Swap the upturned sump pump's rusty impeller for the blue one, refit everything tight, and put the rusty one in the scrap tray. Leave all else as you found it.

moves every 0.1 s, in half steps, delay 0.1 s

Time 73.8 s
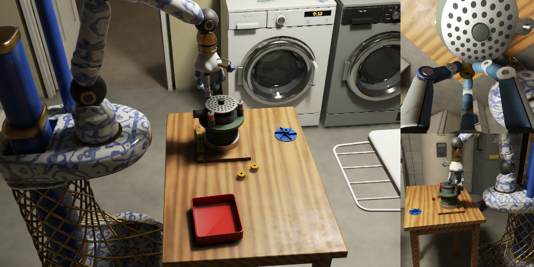C537 R500698568500600500408500461020t500482646i515509646m484510647e429597552

hold
R500500500500492500500
R500500500500454500500
R500498500500414500500
R500498500500396500500t500515493i484489490m519488489
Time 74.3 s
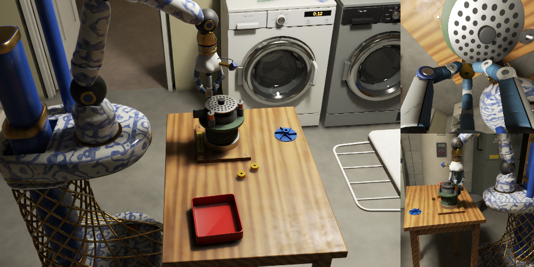C537 R500698568500600500420500440020t500482646i515509646m484510647e429597552

R500500500500394500500t500517492i482487489m521487487e503500488
R500500500500392500500t500519491i480486487m523485485
R498498499500392500500t500520490i479486486m524484484
R498498499500394500500i479486486m524485484
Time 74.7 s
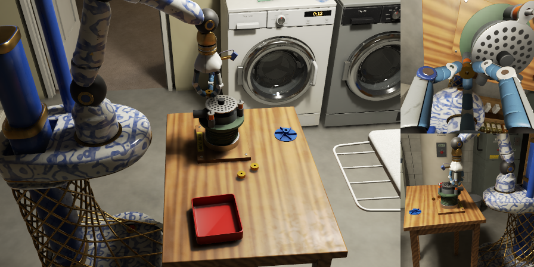C537 R500698568500600500489500401019t500482646i515509646m484510647e430597550

R500498500500394500500
R500498500500392500500
R501498498500392500500
R499498497500394500500
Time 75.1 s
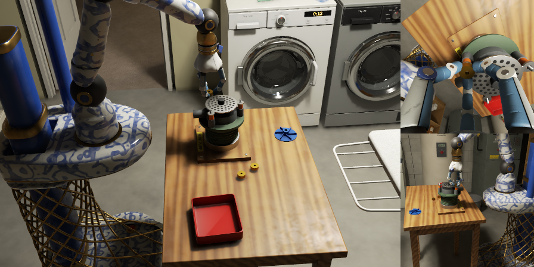C537 R500698569500600500565500424019t500482647i515509646m485510646e430597549

R499498497498394499500
R501498498498392499500
R501498498500392500500
R501498498500394500500
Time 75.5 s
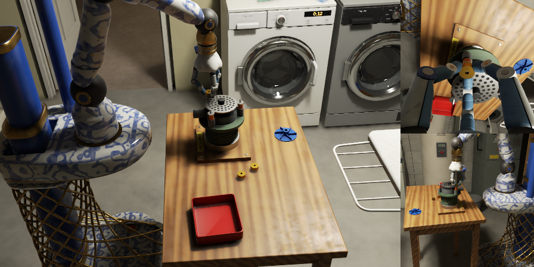C537 R500698569500600500600500495019t500482647i515509646m485510646e430597547

R501498498500394500500i479486486m522484485
R501498498500392500500
R501498498498392499500e504502486
R501498498498394499500
